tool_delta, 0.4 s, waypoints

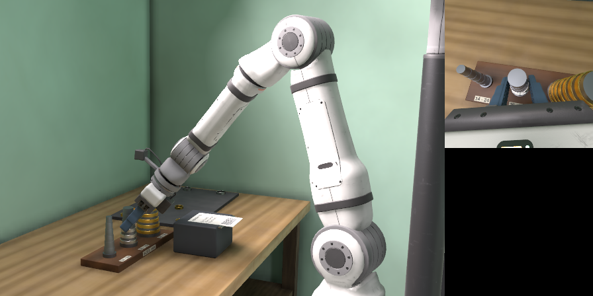R -212 393 1235, -64 76 10, 15 0 99, 34. Base. Camera 465, 0 17 99, 100 -2 0

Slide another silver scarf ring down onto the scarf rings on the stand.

R499500501500500500515 B501500500
